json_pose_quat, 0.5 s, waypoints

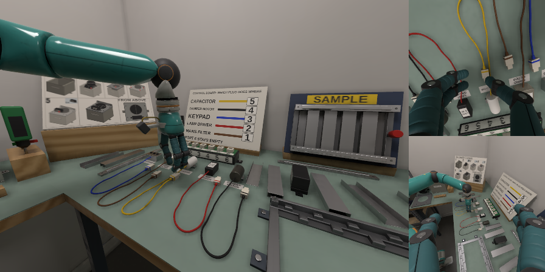R 422 -105 485, 28 86 -43, 96 -28 7, 126, tips 0 -75 146, 12 74 147, -12 74 147. L 480 282 68, 4 -1 -100, 36 93 1, 29, tips 0 23 146, 12 -22 147, -12 -22 147. Base. Head 26 14. Camera 192 41 240, 87 43 -25, 44 -90 0
{"right": {"position": [0.422, -0.105, 0.485], "rotation": [0.297, -0.665, -0.521, -0.444], "gripper": 0.126, "thumb": [0.000, -0.075, 0.146], "index": [0.012, 0.074, 0.147], "middle": [-0.012, 0.074, 0.147]}, "left": {"position": [0.480, 0.282, 0.068], "rotation": [0.019, 0.186, 0.982, 0.001], "gripper": 0.029, "thumb": [0.000, 0.023, 0.146], "index": [0.012, -0.022, 0.147], "middle": [-0.012, -0.022, 0.147]}, "base": [0.000, 0.000, 0.000], "head": [0.455, 0.249]}

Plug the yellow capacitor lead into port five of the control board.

{"right": {"position": [0.422, -0.105, 0.486]}, "left": {"position": [0.492, 0.300, 0.049], "rotation": [0.017, 0.178, 0.984, -0.001], "gripper": 0.028}, "head": [0.454, 0.246]}
